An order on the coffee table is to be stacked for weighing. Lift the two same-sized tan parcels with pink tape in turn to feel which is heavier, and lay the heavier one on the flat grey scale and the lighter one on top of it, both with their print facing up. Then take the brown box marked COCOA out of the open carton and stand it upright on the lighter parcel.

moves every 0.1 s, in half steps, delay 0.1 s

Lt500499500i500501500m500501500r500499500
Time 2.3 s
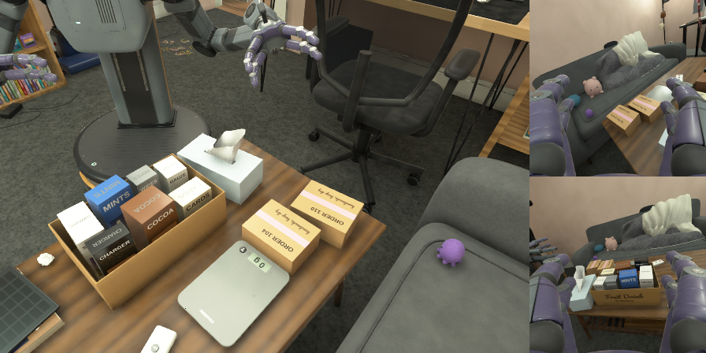C544 R360600420585507449448522417151t522413676i522587676m478587676r478413676e259645537 L512597456524507403408533480152t522588676i522412676m478412676r478588676e444642597

L508512488503498503500t500495500i500505500m500505500r500495500
L520530469506494505500i500505500m500505500r500495500
L525542455511490512500t500496500i500505500m500505500r500495500
L526544450517484520500t500497500i500504500m500504500r500496500e561502468
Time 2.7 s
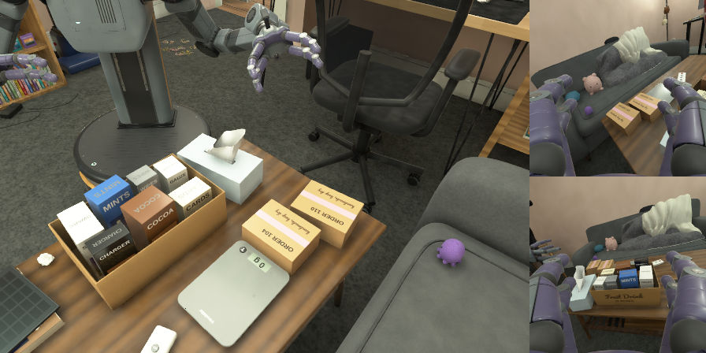C544 R360600420585507448448522417151t522413676i522587676m478587676r478413676e259645537 L515601452526511404407531478146t522583676i522418676m478418676r478582676e447642596

L526540453520480523500t500497500i500503500m500503500r500497500e563510451
L526540456522478523500t500501500i500501500m500501500r500499500e561512442
L527540457524478524500t500491502i500515503m500515503r500485503e562510432
L529538456524478524500t500498500i500501500m500501500r500499500
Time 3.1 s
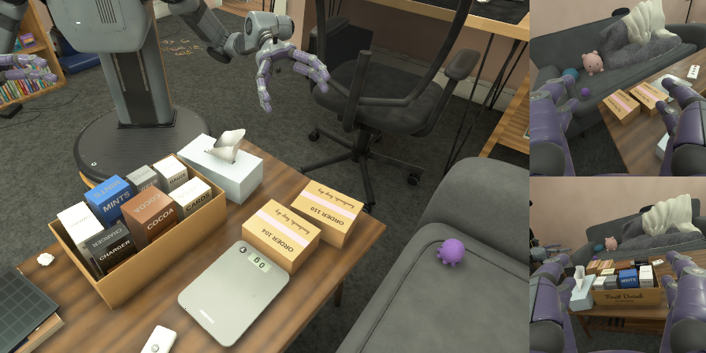C544 R360600420585507448448522417151t522413676i522587676m478587676r478413676e259645537 L521611441536530412407519468140t522581676i522422676m478422676r478578676e460644587

L527538455524478524500t500491502i500513502m500513502r500487502
L527538455524478524500t500504499i500493498m500493498r500507498
L526538456522478523500
L526538456522478523500t500505498
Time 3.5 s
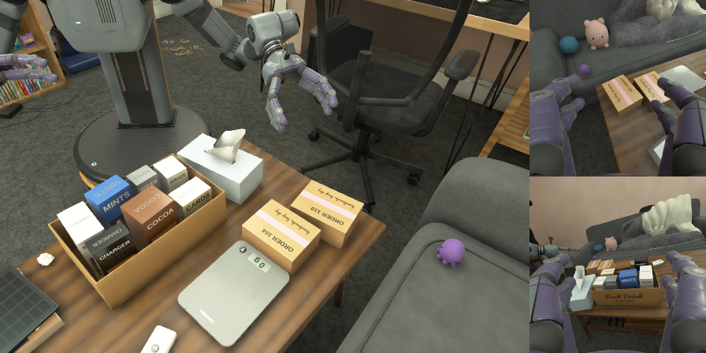C544 R360600420585507448448522417151t522413676i522587676m478587676r478413676e259645537 L527621432542551425411509456130t522576677i522427677m478427677r478573677e474644571

L526538453522478523500e558476418
L527538452521480524500e552474415
L526540453521480524500
L526540453522480523500e559446429
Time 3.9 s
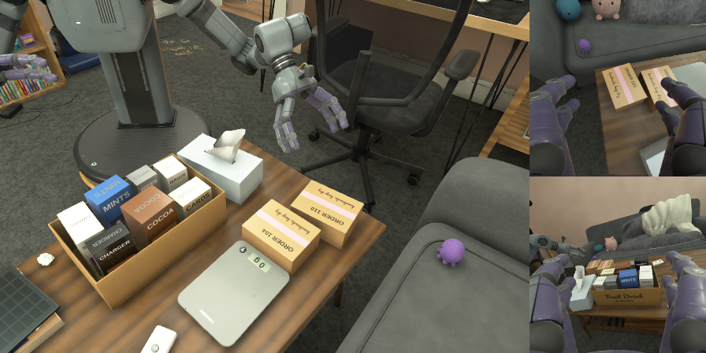C544 R360601420585507448448522417151t522413676i522587676m478587676r478413676e259645537 L533631422542570442418501442138t522579676i522422676m478422676r478578676e487639553

L526538453522480523500e566424438
L527538455521480524500e560416439
L527536457520482523500e546424437
L525534463517484520500e529442440
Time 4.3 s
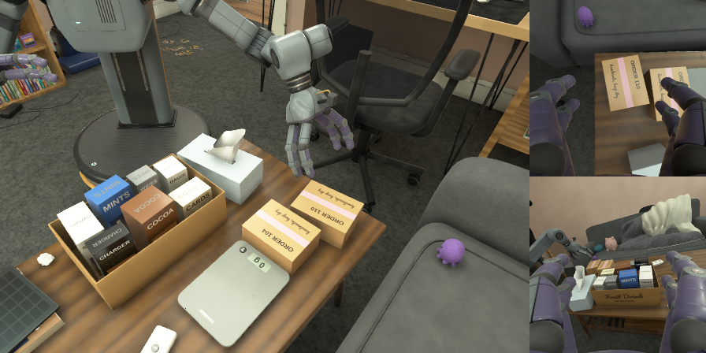C544 R360600420585507448448522417151t522413676i522587676m478587676r478413676e259645537 L539640412536585462429499430138t522579676i522422676m478422676r478578676e500624538

L521532465514486518500e512458438
L521534465514486518500e496476429
L522538463514486518500
L518546462512488516500
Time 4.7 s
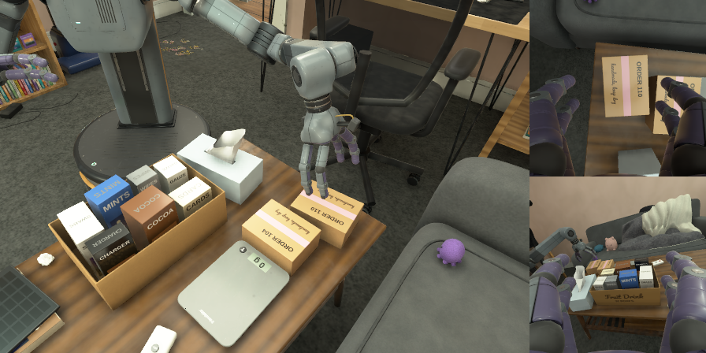C544 R360601420585507448448522417151t522413676i522587676m478587676r478413676e259645537 L545648406527594478439499421138t522579676i522422676m478422676r478578676e503613522

L514552467509490511500e484484443
L511550475503494505500e493486466
L506528487
hold
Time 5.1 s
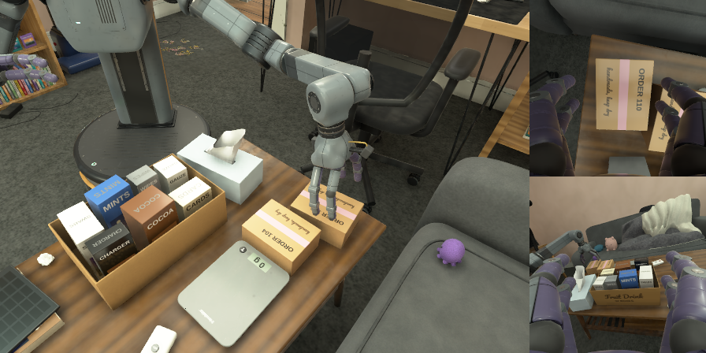C544 R360600420585507448448522417151t522413676i522587676m478587676r478413676e259645537 L548658400521597486445500417138t522579676i522422676m478422676r478578676e500610509

L497500497499502499500
hold
hold
L503508500t500503500i500496500m500496500r500504500
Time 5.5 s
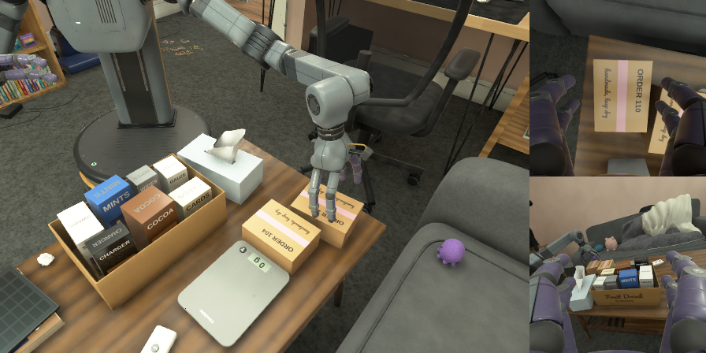C544 R360601420585507448448522417151t522413676i522587676m478587676r478413676e259645537 L548659399522597485444500417138t522579676i522422676m478422676r478578676e499610509

L504518501
L504528498
L504532496
L504534498
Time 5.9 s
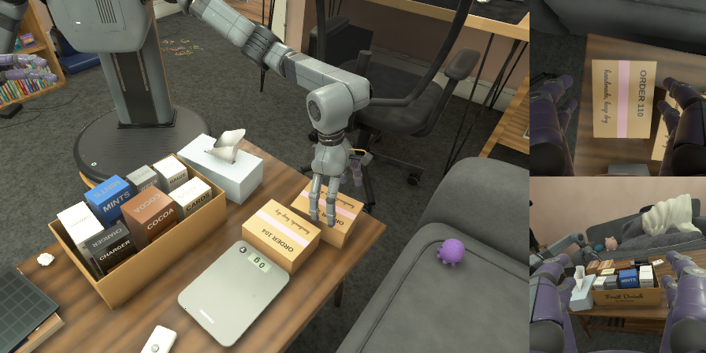C544 R360600420585507449448522417151t522413676i522587676m478587676r478413676e259645537 L549663399521597485444500417145t522582676i522418676m478418676r478582676e499611509

L504532498
L503528500
L501522499
L501516499
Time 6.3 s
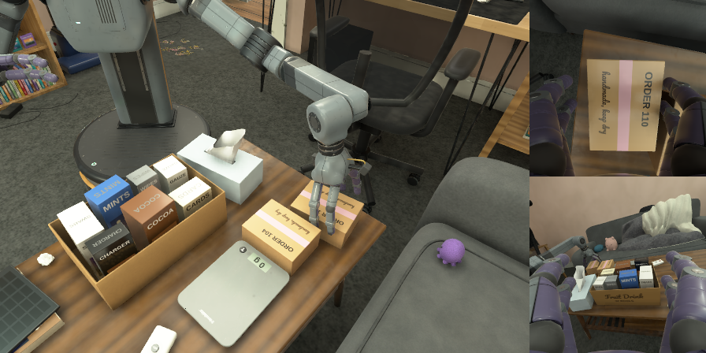C544 R360600420585507449448522417151t522413676i522587676m478587676r478413676e259645537 L549670399521597485444500417145t522582676i522418676m478418676r478582676e498613508

L500510500
L500506500
hold
hold
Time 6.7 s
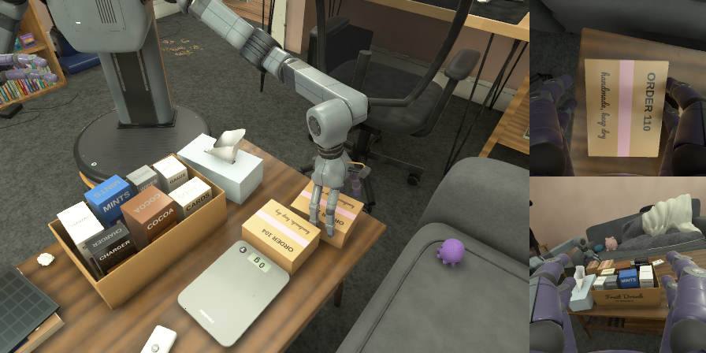C544 R360600420585507449448522417151t522413676i522587676m478587676r478413676e259645537 L550672399521597485444500417145t522582676i522418676m478418676r478582676e498613508

hold
Lt500489500i500509500m500509500r500492500
Lt500485500i500512500m500512500r500488500
Lt500496501i500512500m500512500r500498500
Lt500506500i500512500m500512500r500506500
Li500512500m500512500
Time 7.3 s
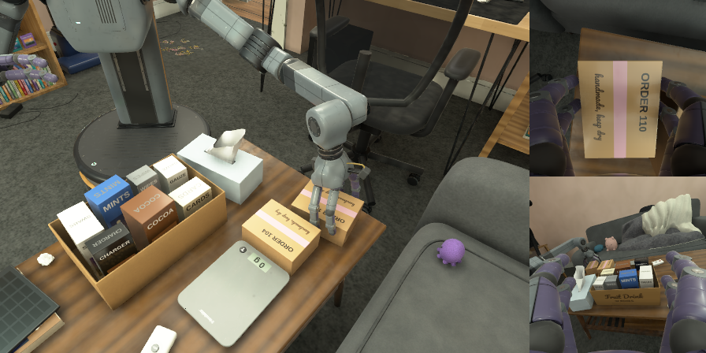C544 R360601420585507448448522417151t522413676i522587676m478587676r478413676e259645537 L549672398521597485444500417124t522572676i522429676m478429676r478573676e497613508

L500500500i500512500m500512500
Lt500497500i500501500m500501500r500499500
Lt500492501i500504501m500504501r500492502
Lt500488502i500510501m500510501r500485503
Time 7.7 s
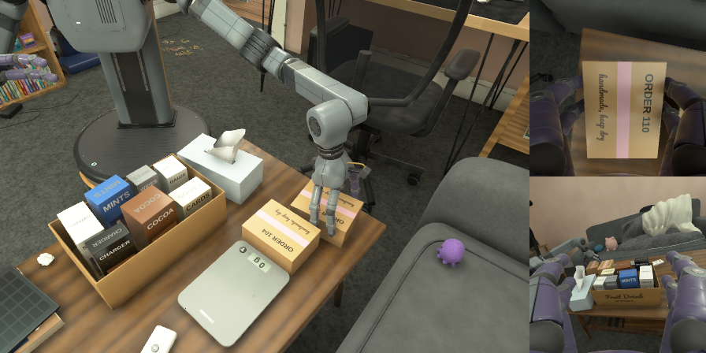C544 R360600420585507449448522417151t522413676i522587676m478587676r478413676e259645537 L550672399522597485444500417119t522578676i522440676m478440676r478580676e498613508

Lt500487502i500516500m500516500r500483503
Li500516500
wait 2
Lr500487502
hold
L500484500
L500458500
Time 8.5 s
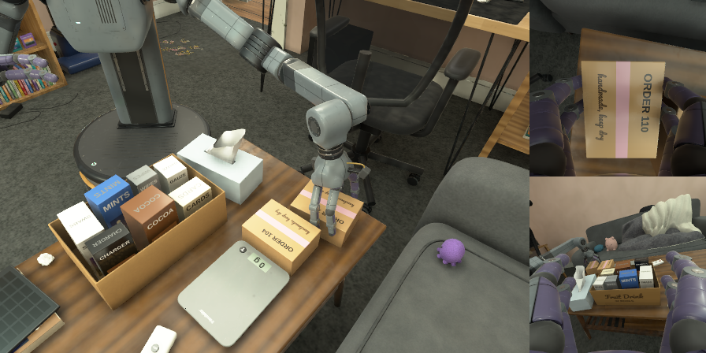C544 R360600420585507449448522417151t522413676i522587676m478587676r478413676e259645537 L550672399522597485444500417116t522575676i522440676m478440676r478575677e498613508

L500434500e505488497
L499424501
L499444501
L500474500
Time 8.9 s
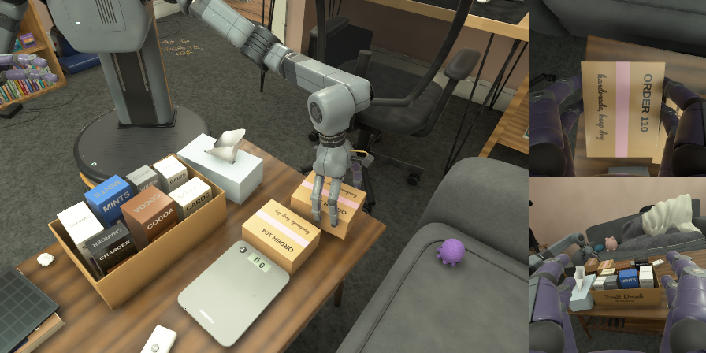C544 R360600420585507449448522417151t522413676i522587676m478587676r478413676e259645537 L550661399522596485444500417116t522575676i522440676m478440676r478575677e499611508

hold
hold
hold
hold
L499494501500500503500
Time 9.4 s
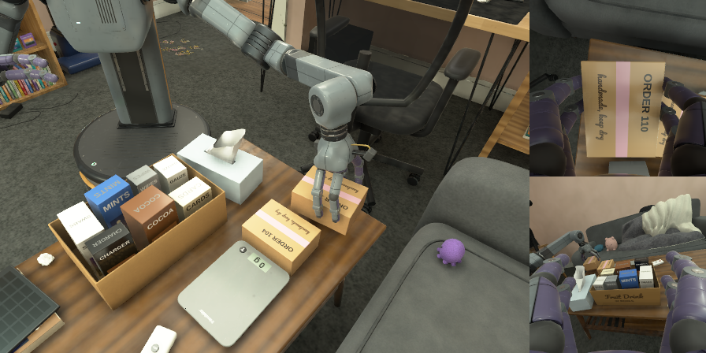C544 R360600420585507449448522417151t522413676i522587676m478587676r478413676e259645537 L550658399522596485444500417116t522575676i522440676m478440676r478575677e499610508

hold
hold
L500496500
L501500501
L506516508500506500500
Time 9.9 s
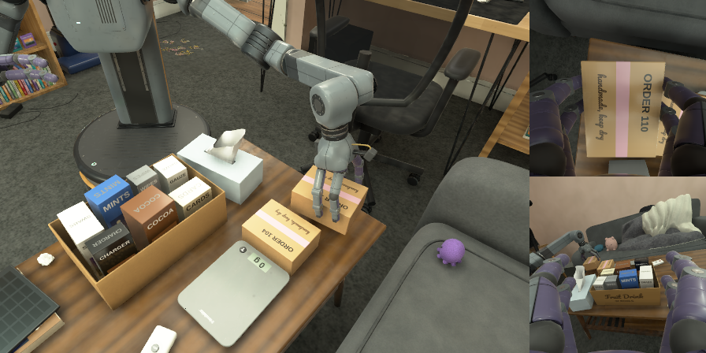C544 R360601420585507449448522417151t522413676i522587676m478587676r478413676e259645537 L550658399521597485444500417116t522575676i522440676m478440676r478575677e499610507

L512534514500510500500
L512544514500512500500
L509544511500512500500
L505536507500508500500
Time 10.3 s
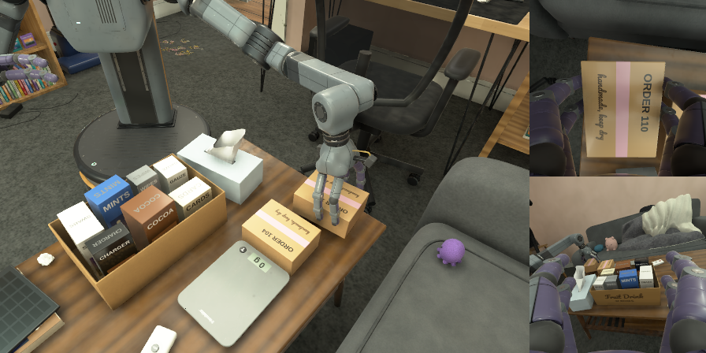C544 R360601420585507449448522417151t522413676i522587676m478587676r478413676e259645537 L552666401520597484439500421116t522575676i522440676m478440676r478575677e500611510

L500522503
L499508501
hold
hold
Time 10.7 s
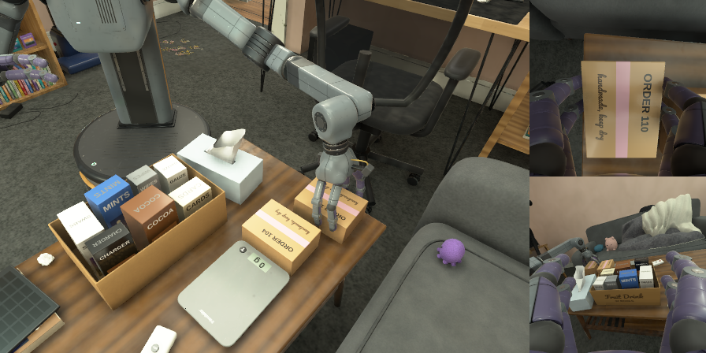C544 R360601420585507449448522417151t522413676i522587676m478587676r478413676e259645537 L552672401520597483436500423116t522575676i522440676m478440676r478575677e499613511

hold
L500500500t500492501i500512500m500512500r500490502
Lt500497500i500504500m500504500r500497500
Lt500501500i500499500m500499500r500501500
Lt500502500i500498500m500498500r500502500
Lt500503500i500497500m500497500r500503500
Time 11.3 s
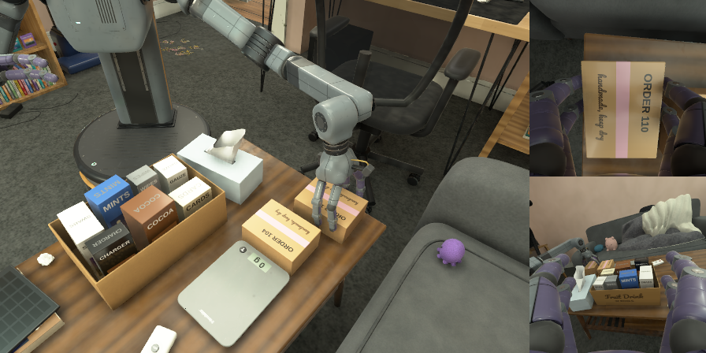C544 R360601420585507449448522417151t522413676i522587676m478587676r478413676e259645537 L553672401520597483436500423118t522576676i522439676m478439676r478576677e499613511

Lt500504500i500496500m500496500r500504501
Lt500508500i500482500m500481500r500508500
Lt500504500i500483500r500507499
Li500488499
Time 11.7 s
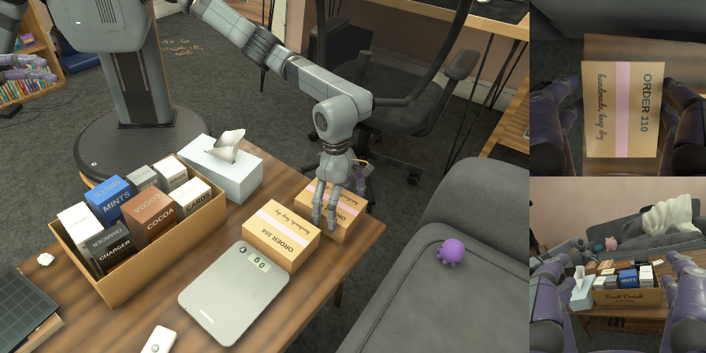C544 R360600420585507449448522417151t522413676i522587676m478587676r478413676e259645537 L553672401520597483436500423132t522582676i522431677m478431677r478582677e499613511

Lt500498500m500496499r500501499
Lr500498499
Lt500499500i500499500r500496500
hold
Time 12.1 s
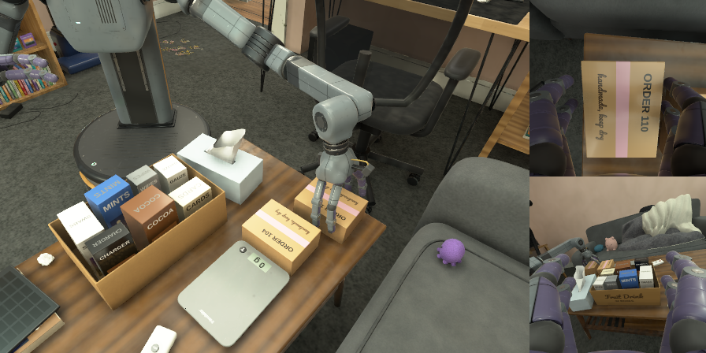C544 R360601420585507449448522417151t522413676i522587676m478587676r478413676e259645537 L553672401520597483436500423144t522582676i522419676m478419676r478584676e499613511

Lr500498500
hold
L500496500
L496474502
L492448503e506494505
L483428501499500499500e507492507
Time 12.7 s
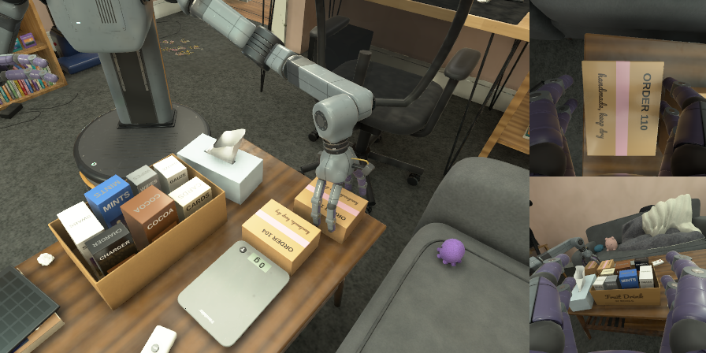C544 R360601420585507449448522417151t522413676i522587676m478587676r478413676e259645537 L552670402520597483436500423145t522582676i522418676m478419676r478581676e500612511

L469420496498500496500e509488511
L447430487494500492500e508496512
L428450478491502489500e502508513
L418472469489502488500e496514507
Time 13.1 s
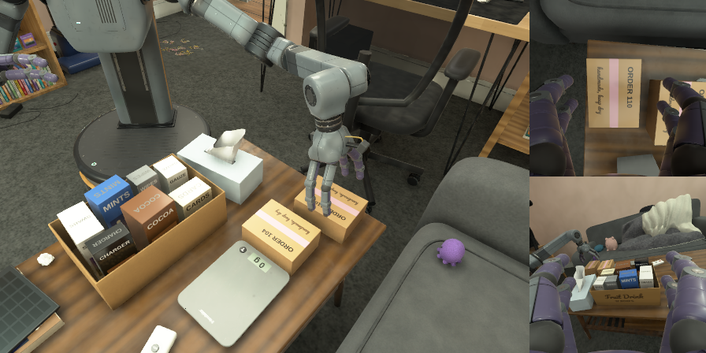C544 R360600420585507449448522417151t522413676i522587676m478587676r478413676e259645537 L545654400523595480436500423145t522582676i522418676m478419676r478581676e502611514

L412488466489500488500e490518499
L410498465489500488500e487520494
L409504464489500488500e482522490
L410510462489502488500e488512486
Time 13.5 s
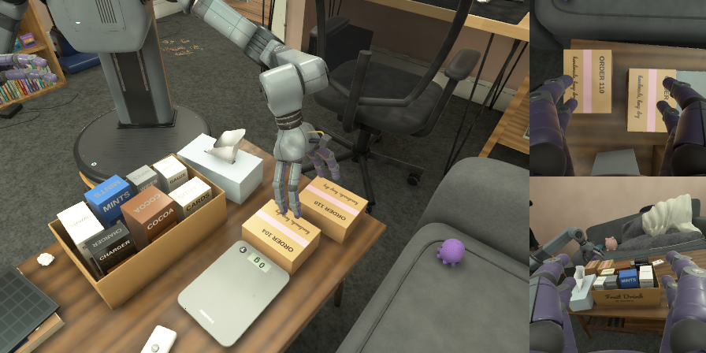C544 R360600420585507449448522417151t522413676i522587676m478587676r478413676e259645537 L526650393533590472435500424145t522582676i522418676m478419676r478581676e500615515

L417518463489502488500e492502485
L442530469492500490500e491506486
L465538476e492504488
L485526487499502499500
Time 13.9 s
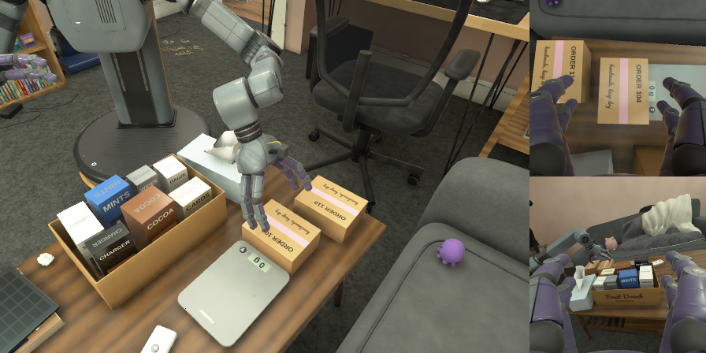C544 R360600420585507448448522417151t522413676i522587676m478587676r478413676e259645537 L509654385541585466435501424145t522582676i522418676m478419676r478581676e497617512

hold
hold
hold
L506526497500500503500
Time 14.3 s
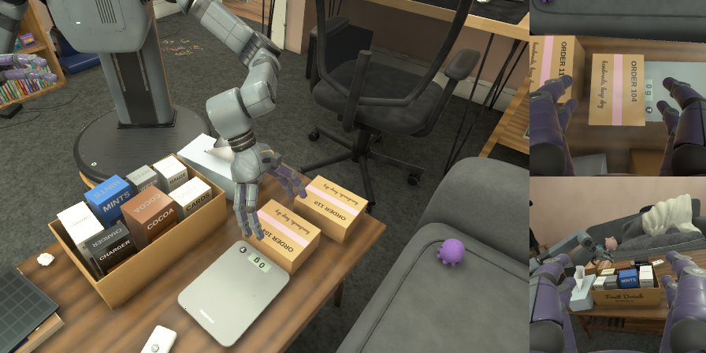C544 R360600420585507449448522417151t522413676i522587676m478587676r478413676e259645537 L508657384541584465435501424145t522582676i522418676m478419676r478581676e497617511

L511550494
L512562492
L511556491e501496499
L510544492e504492498
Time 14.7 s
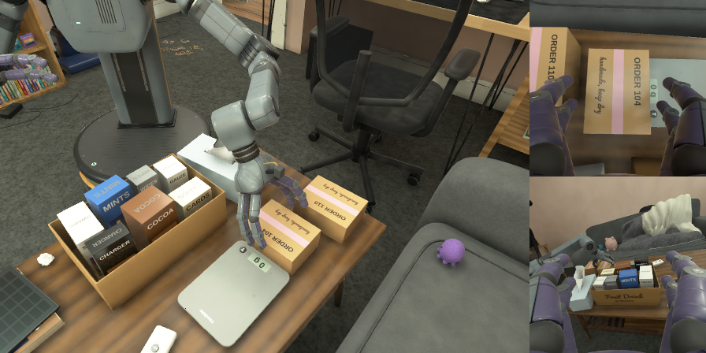C544 R360601420585507448448522417151t522413676i522587676m478587676r478413676e259645537 L509666382540585466435500424145t522582676i522418676m478419676r478581676e496619510

L508530494
L501518499499500501500
L500506500
hold
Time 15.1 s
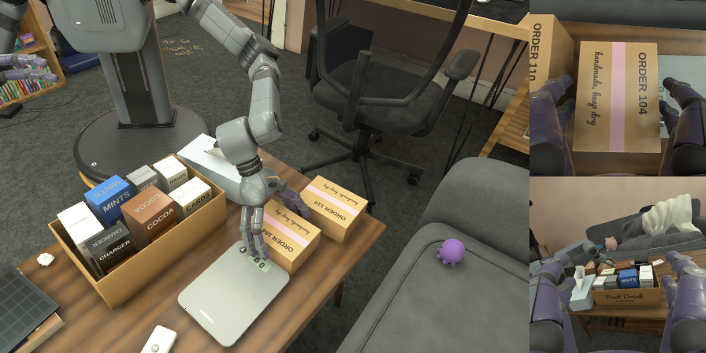C544 R360601420585507449448522417151t522413676i522587676m478587676r478413676e259645537 L511674381540585466435500424145t522582676i522418676m478419676r478581676e496618510

hold
Lt500496500i500504500m500504500r500496500
Lt500488500i500512500m500512500r500489500
Lt500489500i500512500m500512500r500489500
Lt500492500i500511500m500512500r500489500
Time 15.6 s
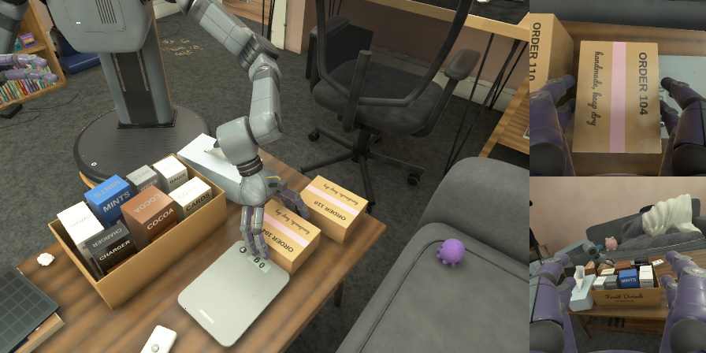C544 R360600420585507449448522417151t522413676i522587676m478587676r478413676e259645537 L511674381540585465435499424133t522576676i522424676m478424676r478576676e496618510

Lt500495500i500511500m500512500r500489500
Lt500495500i500510500m500501500r500501500
Lt500503501i500504501m500505501r500495501
Lt500499501i500510501m500512501r500487501
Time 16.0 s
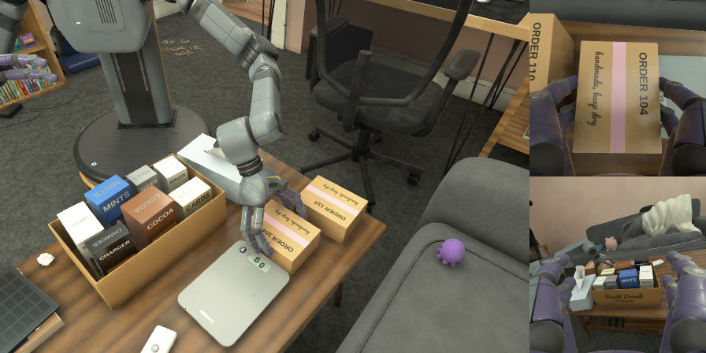C544 R360600420585507449448522417151t522413676i522587676m478587676r478413676e259645537 L511674381540585465435499424116t522569676i522434676m478433676r478569676e496618510

Lt500493502i500515501m500517501r500481501
Lt500493501i500516501m500517501
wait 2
L500472500
L500444500
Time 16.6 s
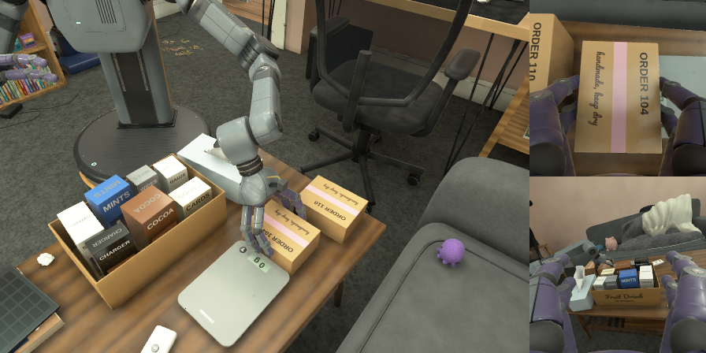C544 R360600420585507449448522417151t522413676i522587676m478587676r478413676e259645537 L511674381540585465435499424114t522569677i522436676m478436676r478568676e496618510

L500430500m500515501
L499438501i500513501
L500462500
hold
